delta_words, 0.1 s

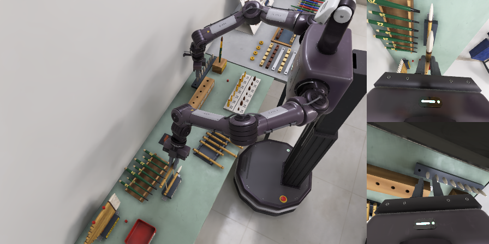R 51 1351 1228, 0 100 0, 7 0 100, 22. L -80 1256 585, -21 89 -39, 88 0 -47, 12. Base. Camera 2220, -2 84 55, 100 3 0

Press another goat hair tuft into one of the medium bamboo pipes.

R right 0 L left 1 down 6 close 12 B500500500
